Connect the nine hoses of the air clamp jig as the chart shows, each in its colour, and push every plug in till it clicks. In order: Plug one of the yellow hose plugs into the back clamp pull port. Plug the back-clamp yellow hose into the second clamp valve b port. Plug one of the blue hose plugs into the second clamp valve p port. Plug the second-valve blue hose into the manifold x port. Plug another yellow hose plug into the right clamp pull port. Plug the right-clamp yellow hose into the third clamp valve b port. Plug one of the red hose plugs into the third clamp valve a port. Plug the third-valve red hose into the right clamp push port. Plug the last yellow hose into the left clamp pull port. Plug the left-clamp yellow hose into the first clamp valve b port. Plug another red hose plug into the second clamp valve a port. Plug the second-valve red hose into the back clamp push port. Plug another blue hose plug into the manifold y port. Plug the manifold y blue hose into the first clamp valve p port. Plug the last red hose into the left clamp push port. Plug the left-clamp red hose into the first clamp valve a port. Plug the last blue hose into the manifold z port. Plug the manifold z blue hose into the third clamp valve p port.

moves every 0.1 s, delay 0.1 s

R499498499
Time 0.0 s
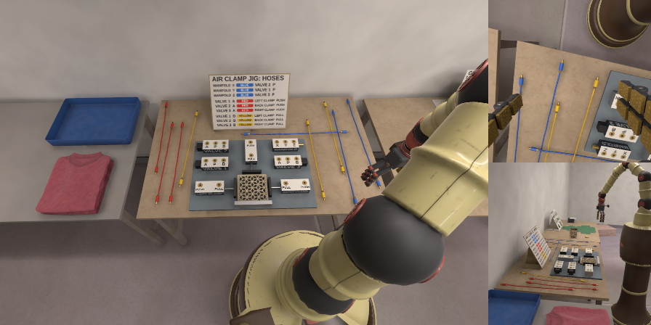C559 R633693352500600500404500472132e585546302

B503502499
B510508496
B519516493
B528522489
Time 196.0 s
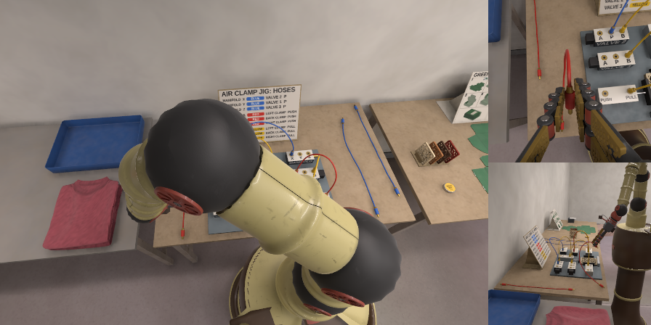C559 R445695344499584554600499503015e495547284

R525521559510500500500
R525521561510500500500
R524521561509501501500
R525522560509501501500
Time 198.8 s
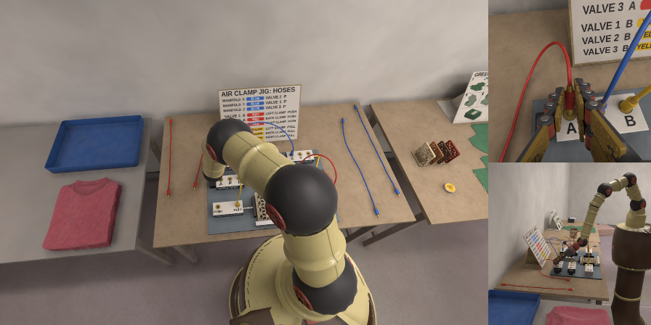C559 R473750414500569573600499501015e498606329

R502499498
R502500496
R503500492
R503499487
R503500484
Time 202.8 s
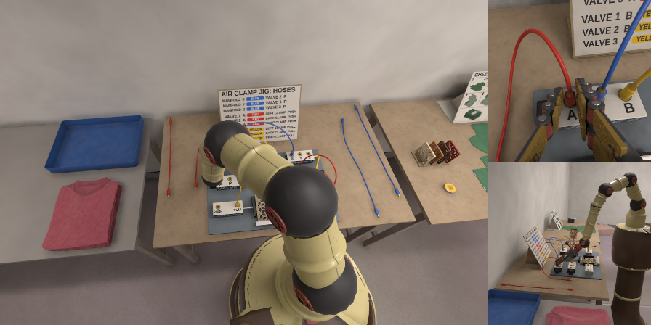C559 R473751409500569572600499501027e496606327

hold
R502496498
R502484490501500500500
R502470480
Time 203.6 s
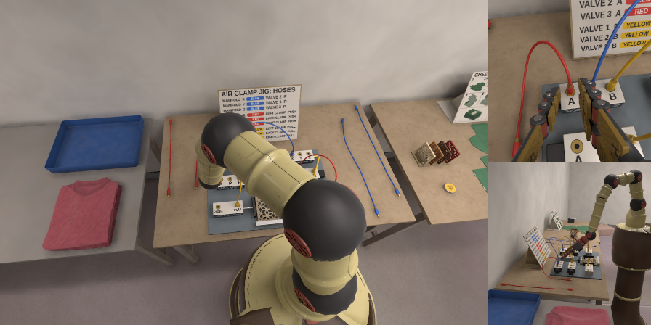C559 R473732396499573569600499502028e500584318

R489474489479498499500
R482488489479498499500
R481498490482498499500
R485502492487499499500
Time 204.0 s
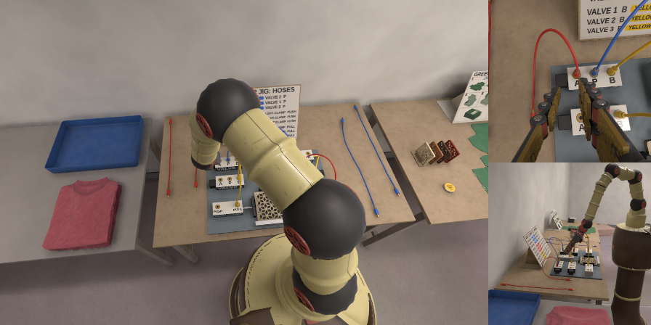C559 R467725392498589546600499506028e497570323

R489504493490499500500
R491504494490499500500
R492504494490499500500
R491506495491499499500
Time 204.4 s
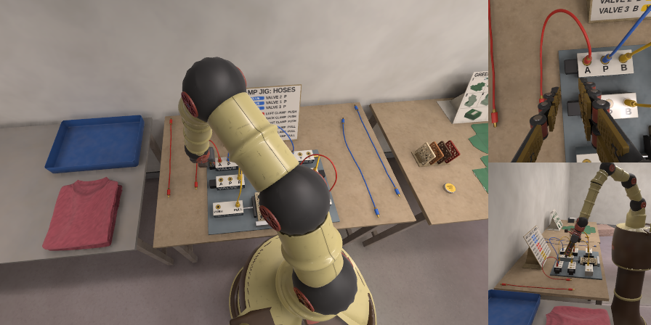C559 R462728389499595531600499507028e491567330

R490506495491498500500
R490507494490498500500
R489507494489499499500
R488508492488499499500
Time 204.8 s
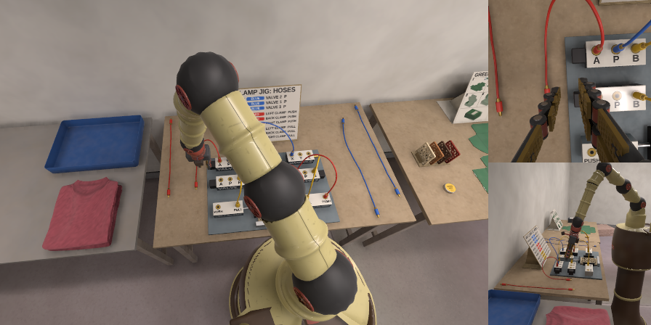C559 R458731387500598519600499509028e489570334

R486507492488498500500
R487507493488498500500
R485508494487498499500
R481512493485498499500
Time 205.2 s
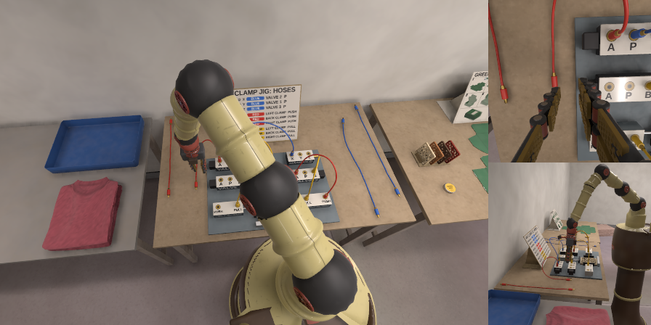C559 R451735385501600501599499511028e486577338

R478517493485498499500
R483524495490499499500
R491527497495500500500
R498524498
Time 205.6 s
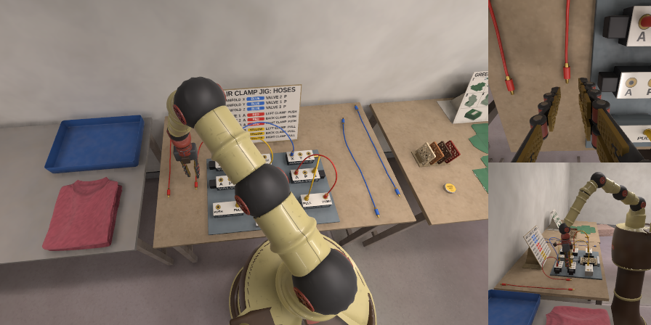C559 R444745382503599486599499513028e482591342

R501516499
R502507499
hold
hold
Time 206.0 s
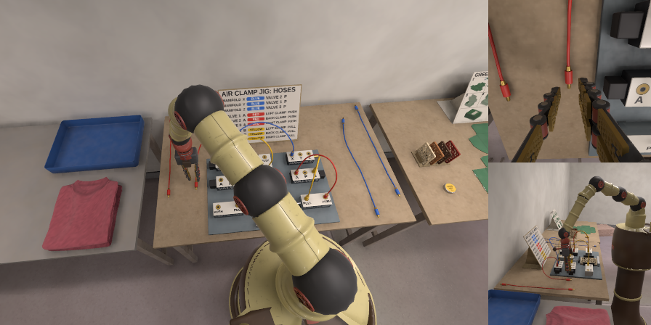C559 R444749382502599486599500513028e481595343

R500512502
R500526505
R501535504500501500500
R500533504
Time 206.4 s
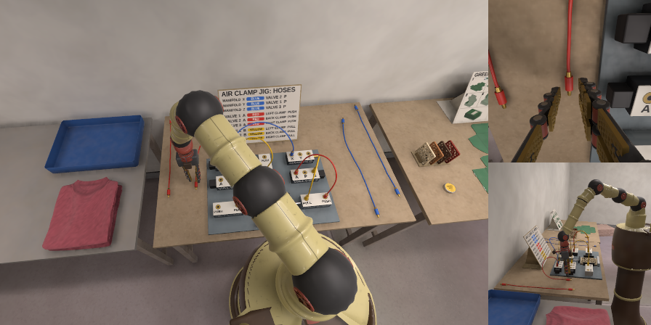C559 R444760384502599485599499512028e480604345

R501526500
R502516499
R501506499
hold
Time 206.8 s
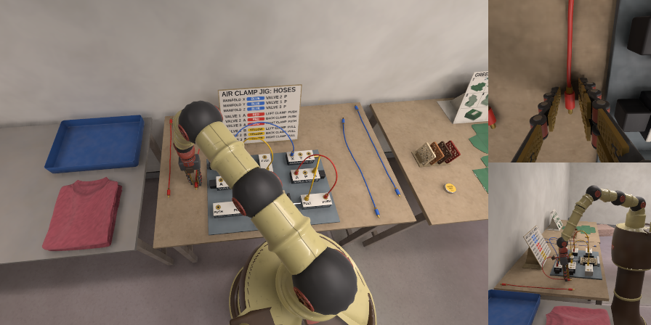C559 R444767385502599486599499512028e479611347

hold
R501500499500500500472
hold
hold
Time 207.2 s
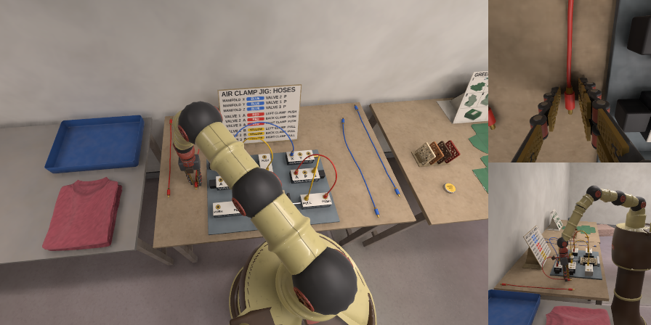C559 R443767385503599486599499512028e478611347

hold
hold
hold
hold
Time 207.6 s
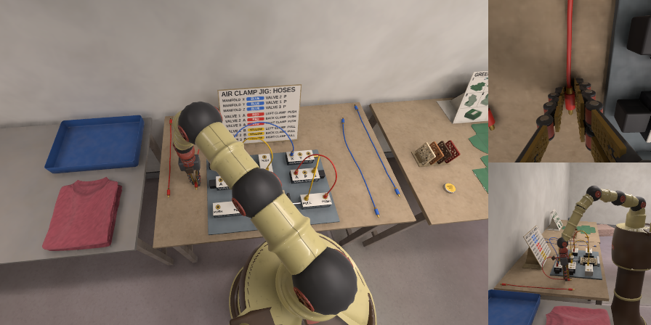C559 R443767385503599486599499512015e478611347

hold
R501497499
R501485499
R502469500500501501500
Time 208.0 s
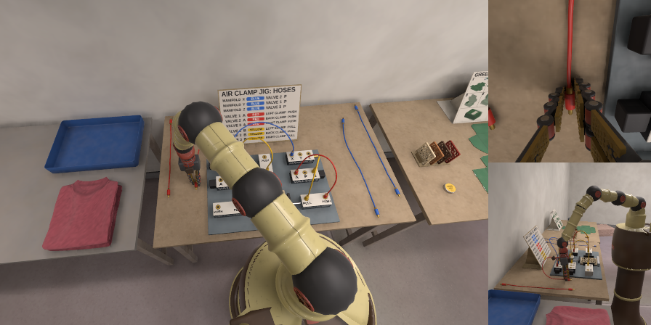C559 R444766384502599486599499512015e479610346

R505448504500505500500
R510437507500510500500
R514433513499518500500
R518437516499526500500
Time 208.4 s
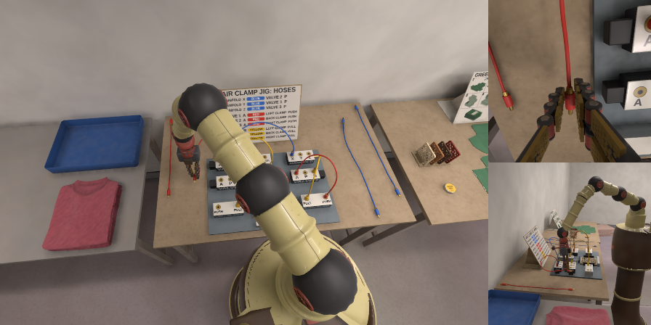C559 R447743388499599487600500497015e485590344

R518445517500532499500
R517454516501534499500
R516461514502534498500
R516464514503534498500
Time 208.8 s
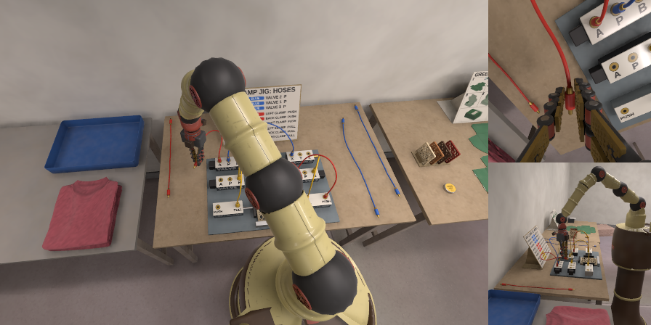C559 R454721395494599491585500447015e494575342

R516467514503533497500
R516468514503533496500
R517468515503533495500
R518469515504534494500
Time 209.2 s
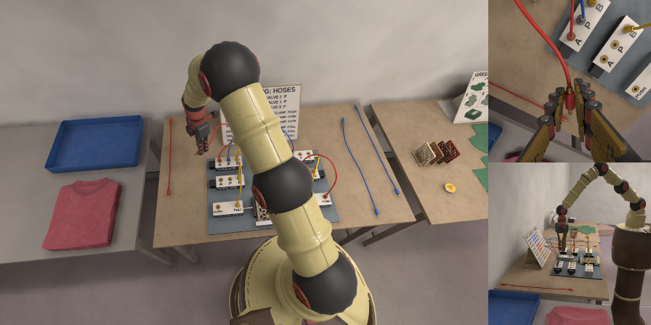C559 R460709401497600498550500414015e500566338

R520470514503533493500
R521471513502533492500
R521471514501533492500
R523473514501533492500
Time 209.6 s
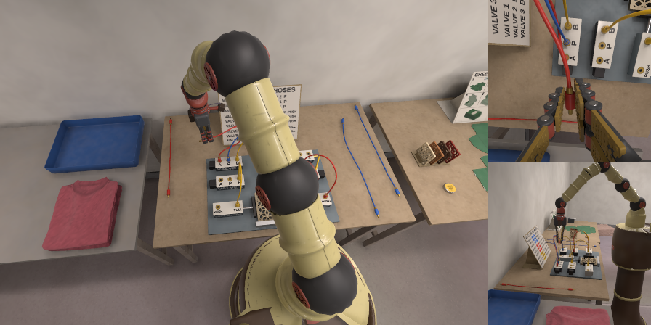C559 R467698407505600500511500401015e503561336

R525474514500533492500
R526475513499534492500
R527477513498534493500
R529479512497533493500
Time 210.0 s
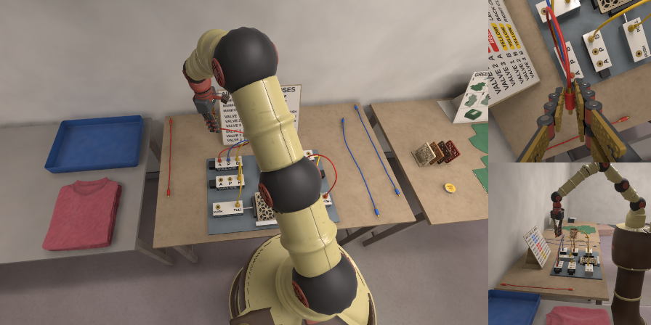C559 R479687413515599493457500410015e507561338

R531481511496533493500
R532482511496533494500
R533485510495533495500
R534487509494533495500
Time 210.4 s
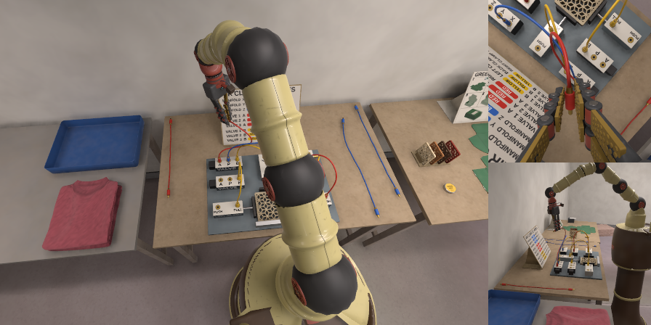C559 R490682417517597480424500435015e513565343

R535490508494533496500
R535492508494533496500
R536495506493533497500
R536498505493533498500
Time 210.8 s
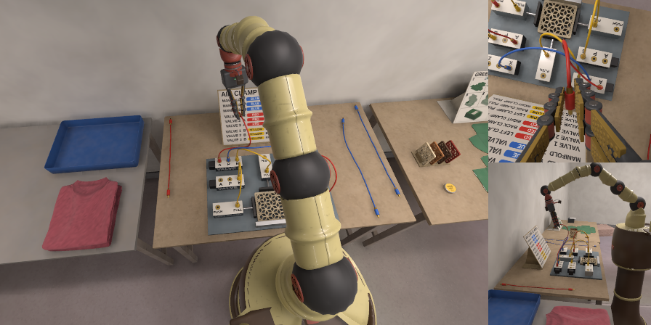C559 R506679421507593463401501483015e522571351

R536502504493533500500
R536504503493533501500
R535509500493533501500
R533513498493533502500
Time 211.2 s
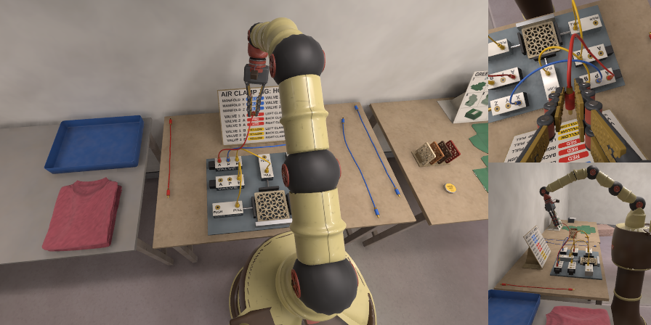C559 R520682422486588455405501531015e535576356

R529517497494533503500
R526520495494533504500
R523524493494533504500
R520526492495533505500
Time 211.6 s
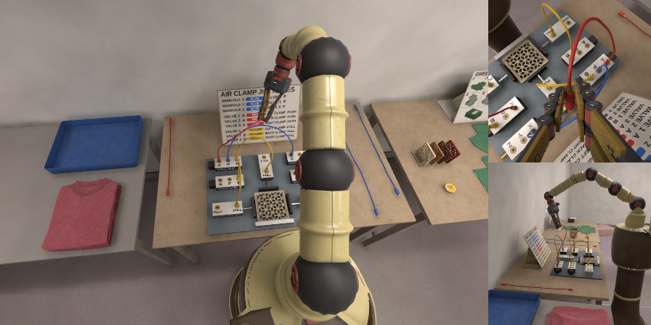C559 R529690421463584459426501567015e550578358

R516528491496533505500
R514529490497533505500
R512531489498533506500
R509534490499533507500
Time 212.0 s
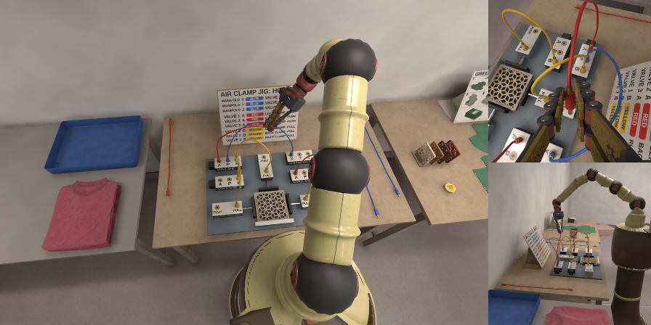C559 R536705417439577481471500596015e562578356

R506540491499533507500
R502547492500532507500
R493554495501529506500
R485557498501524505500
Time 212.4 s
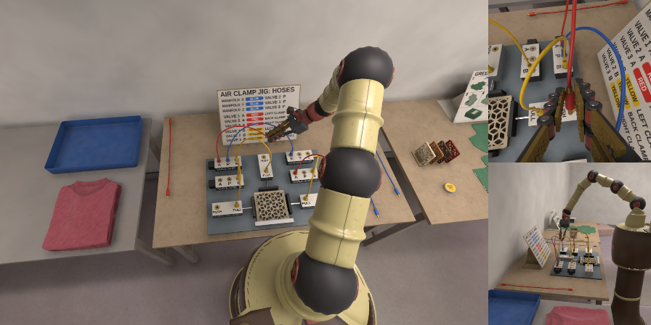C559 R536723416429570506509501600015e570585357

R478551500501516502500
R475541502501508500500
R478527503501503499500
R484517502
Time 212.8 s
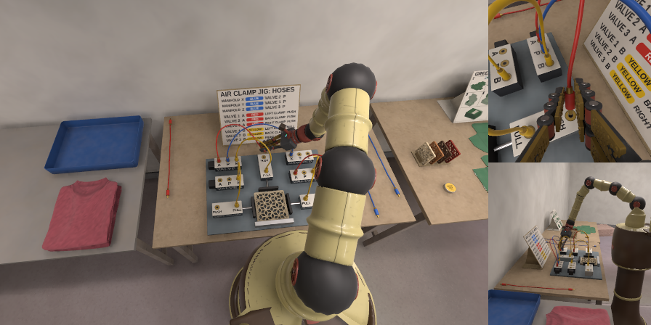C559 R528741416429569517525501597015e567598362

R492507500
hold
R499498498
hold
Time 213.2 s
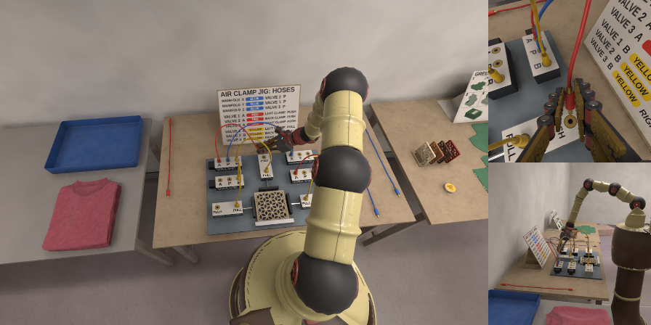C559 R526743417430569518525500597015e566599363

Re500504507
hold
hold
hold
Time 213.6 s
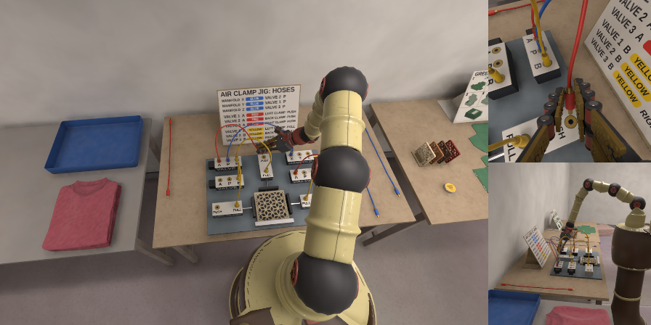C559 R525743417430569518525500597015e566599363

hold
R503506498
R506514497
R505516497
R502512498
